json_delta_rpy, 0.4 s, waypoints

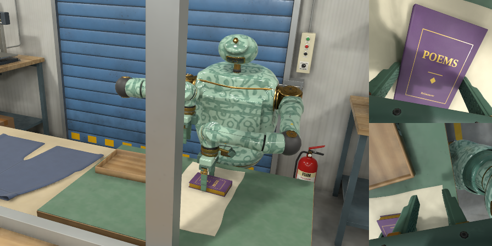R 323 -148 120, -1 -1 -100, -100 1 1, 39. L 466 0 21, 1 0 -100, 100 0 1, 96. Base. Camera 1675 327 745, -88 -32 -36, -35 94 4

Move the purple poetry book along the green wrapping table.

{"right": {"position": {"x": 0.2, "y": -0.2, "z": -0.2}}, "left": {"position": {"x": 0.2, "y": 0.2, "z": -0.5}, "rotation": {"roll": 0.0, "pitch": 0.0, "yaw": -0.5}, "grip": 1.00}}
